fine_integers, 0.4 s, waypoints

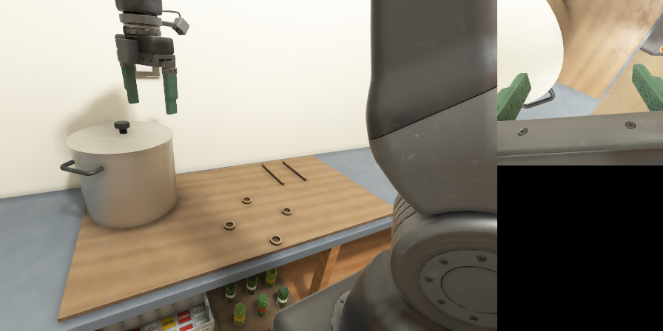R 535 220 336, 0 0 -100, -86 -50 0, 110. Base. Camera 9 272 451, 78 -43 -45, -46 -89 7
53522,21991,33586,27226,-15673,69,11000,0,0,0

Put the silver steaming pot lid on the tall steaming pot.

done
